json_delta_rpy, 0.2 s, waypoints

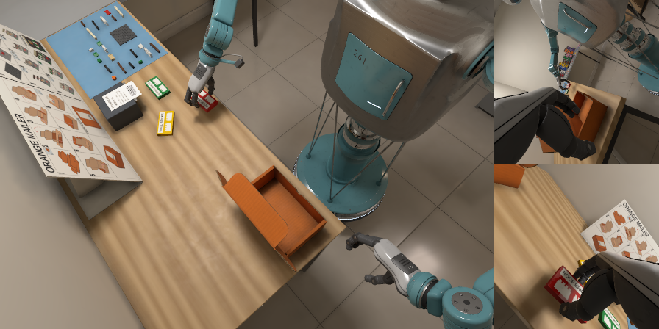R 459 -371 67, 1 -11 -99, 99 11 0, 47, tips 15 15 124, 21 76 126, 4 77 125. L 486 314 153, 29 -31 -91, 30 93 -22, 60, tips 15 -9 124, 21 -84 126, 4 -85 125. Base. Camera 728 265 892, -24 -38 -89, -77 63 -6

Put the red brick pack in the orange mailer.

{"right": {"position": {"x": 9.8, "y": 43.6, "z": 20.0}, "rotation": {"roll": 0.1, "pitch": -0.3, "yaw": 14.0}, "grip": 0.33, "thumb": {"thumb_x": 0.9, "thumb_y": 13.8, "thumb_z": -1.9}, "index": {"index_x": -0.3, "index_y": -9.5, "index_z": -1.3}, "middle": {"middle_x": 0.1, "middle_y": -5.4, "middle_z": -1.1}}, "left": {"position": {"x": 0.1, "y": 0.0, "z": 0.0}, "rotation": {"roll": 0.3, "pitch": 0.3, "yaw": 0.3}, "thumb": {"thumb_x": 0.2, "thumb_y": -0.3, "thumb_z": 0.0}, "index": {"index_x": 0.0, "index_y": -0.2, "index_z": 0.0}, "middle": {"middle_x": 0.0, "middle_y": 0.2, "middle_z": 0.0}}, "base": {"forward": 0.3, "left": -0.2, "turn_left": 0.0}}
